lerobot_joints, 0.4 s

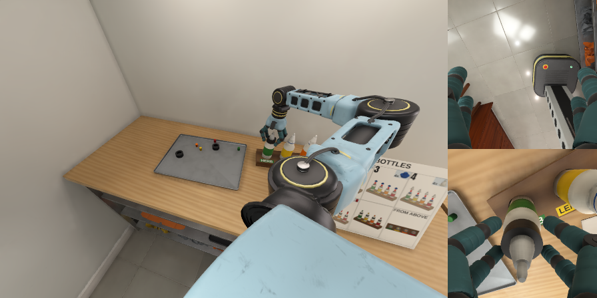R joints 75 116 -89 90 97 -77 155, 232 -653 150, 0 0 -100, -100 2 0, 42, tips 18 -29 131, 19 29 131, -19 29 131, -19 -29 131. L joints 105 70 -94 103 -83 98 -57, 454 342 265, 0 0 -100, 0 -100 0, 112, tips 19 66 131, 19 -66 131, -19 -66 131, -19 66 131. Torso joints 781. Base. Head -54 44. Camera 100 -68 625, 42 -58 -70, -81 -58 0
{"right_j1.pos": 75.1, "right_j2.pos": 116.2, "right_j3.pos": -89.2, "right_j4.pos": 90.4, "right_j5.pos": 96.6, "right_j6.pos": -77.5, "right_j7.pos": 154.5, "right_grip.pos": 38, "right_thumb_x.pos": 18.5, "right_thumb_y.pos": -29.0, "right_thumb_z.pos": 131.4, "right_index_x.pos": 18.6, "right_index_y.pos": 29.5, "right_index_z.pos": 131.3, "right_middle_x.pos": -18.6, "right_middle_y.pos": 29.2, "right_middle_z.pos": 131.1, "right_ring_x.pos": -18.6, "right_ring_y.pos": -29.2, "right_ring_z.pos": 131.1, "left_j1.pos": 105.0, "left_j2.pos": 70.0, "left_j3.pos": -94.4, "left_j4.pos": 103.0, "left_j5.pos": -82.7, "left_j6.pos": 98.3, "left_j7.pos": -56.7, "left_grip.pos": 100, "left_thumb_x.pos": 18.6, "left_thumb_y.pos": 66.1, "left_thumb_z.pos": 131.0, "left_index_x.pos": 18.6, "left_index_y.pos": -66.1, "left_index_z.pos": 131.0, "left_middle_x.pos": -18.6, "left_middle_y.pos": -66.1, "left_middle_z.pos": 131.0, "left_ring_x.pos": -18.6, "left_ring_y.pos": 66.1, "left_ring_z.pos": 131.0, "t1.pos": 780.8, "forward.pos": 0.0, "left.pos": 0.0, "turn_left.pos": 0.0, "pan.pos": -54.5, "tilt.pos": 44.2}

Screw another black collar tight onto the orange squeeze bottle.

{"right_j1.pos": 76.7, "right_j2.pos": 118.6, "right_j3.pos": -83.1, "right_j4.pos": 94.4, "right_j5.pos": 95.9, "right_j6.pos": -84.8, "right_j7.pos": 153.7, "right_grip.pos": 38, "right_thumb_x.pos": 18.5, "right_thumb_y.pos": -28.9, "right_thumb_z.pos": 131.4, "right_index_x.pos": 18.6, "right_index_y.pos": 30.0, "right_index_z.pos": 131.1, "right_middle_x.pos": -18.6, "right_middle_y.pos": 29.4, "right_middle_z.pos": 131.0, "right_ring_x.pos": -18.6, "right_ring_y.pos": -29.4, "right_ring_z.pos": 130.7, "left_j1.pos": 105.0, "left_j2.pos": 70.1, "left_j3.pos": -94.3, "left_j4.pos": 103.0, "left_j5.pos": -82.7, "left_j6.pos": 98.4, "left_j7.pos": -56.7, "left_grip.pos": 100, "left_thumb_x.pos": 18.6, "left_thumb_y.pos": 66.1, "left_thumb_z.pos": 131.0, "left_index_x.pos": 18.6, "left_index_y.pos": -66.1, "left_index_z.pos": 131.0, "left_middle_x.pos": -18.6, "left_middle_y.pos": -66.1, "left_middle_z.pos": 131.0, "left_ring_x.pos": -18.6, "left_ring_y.pos": 66.1, "left_ring_z.pos": 131.0, "t1.pos": 780.4, "forward.pos": 0.2, "left.pos": 0.1, "turn_left.pos": 0.0, "pan.pos": -54.3, "tilt.pos": 44.3}
